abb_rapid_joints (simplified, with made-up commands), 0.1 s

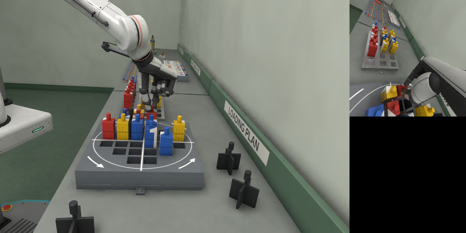R joints -13 17 104 32 60 -108, 567 268 146, -1 5 -100, 22 97 5, 2, tips 22 48 177, 23 80 179, 9 64 89, -14 61 79, -31 60 72. Torso joints 461. Camera 907 -492 443, -29 88 -37, 94 34 7
MoveAbsJ [-13.4,17.0,104.0,32.3,59.9,-108.3], v10, fine, tool0;
g_MoveTo 2.2;
Set_thumb [22.0,48.3,176.7];
Set_index [23.1,80.0,178.8];
Set_middle [9.4,63.7,89.0];
Set_ring [-14.2,60.9,79.3];
Set_little [-31.0,59.5,71.8];
Set_torso [461.0];

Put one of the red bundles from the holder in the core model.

MoveAbsJ [-13.4,16.8,103.8,32.0,60.2,-108.1], v20, fine, tool0;
g_MoveTo 3.7;
Set_thumb [22.0,47.3,176.7];
Set_index [23.1,82.0,178.8];
Set_middle [9.3,64.0,89.7];
Set_ring [-14.6,60.6,79.3];
Set_little [-30.2,59.2,72.3];
